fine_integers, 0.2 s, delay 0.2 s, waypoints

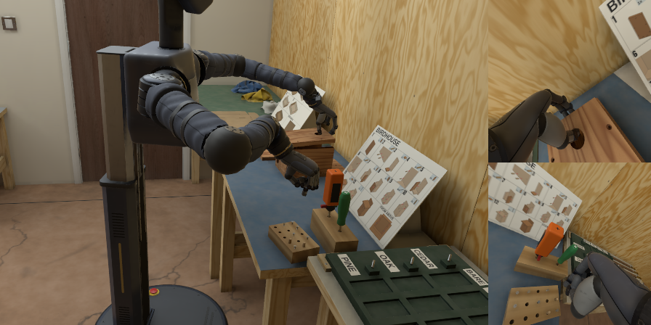R 466 -182 189, 9 1 -100, 99 -8 9, 0, tips 21 44 80, 17 48 125, 6 44 74, -10 40 66, -23 38 59. L 601 431 167, 0 1 -100, -96 -29 -1, 25, tips 15 -26 124, 24 -66 125, 6 -66 125, -10 -43 56, -22 -42 51. Base. Camera 329 -1260 723, -3 92 -39, 100 6 6
46585,-18210,18940,22596,20950,1086,0,2075,4426,8018,1718,4780,12453,638,4375,7409,-1005,3979,6587,-2264,3832,5936,60149,43117,16699,-25131,18731,13,2476,1530,-2648,12446,2397,-6616,12511,624,-6633,12457,-975,-4298,5584,-2182,-4150,5097,0,0,0

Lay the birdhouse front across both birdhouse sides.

46522,-18218,18949,22598,20950,1091,0,2153,4431,8072,1701,4802,12458,639,4382,7410,-1003,3980,6578,-2263,3832,5928,60139,43102,16039,-25415,18945,306,1059,1720,-4857,11783,2275,-5645,12278,554,-5789,12222,-985,-4322,5567,-2147,-4151,5096,1,0,-8
